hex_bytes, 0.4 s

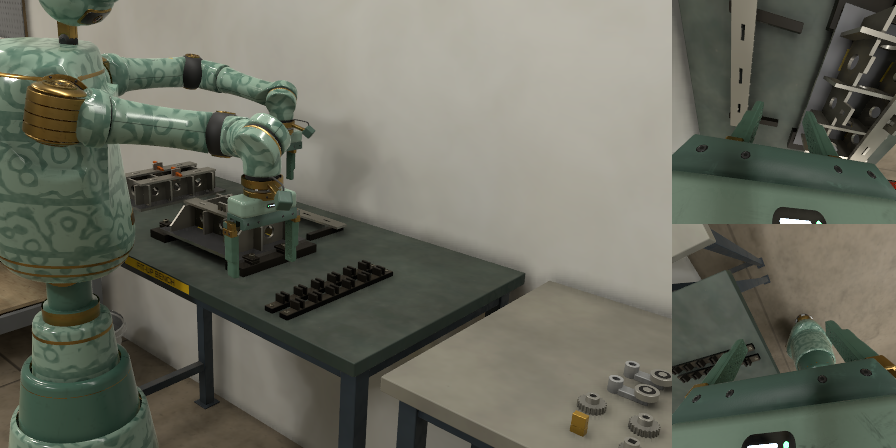R -111 461 1156, 0 100 0, -74 0 -67, 110. L -131 503 1869, 0 100 0, -68 -1 -74, 56. Base. Camera 650, 1 32 95, 100 -3 0

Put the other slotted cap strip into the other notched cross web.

8008008008008008000008094299738008008007E7800800800
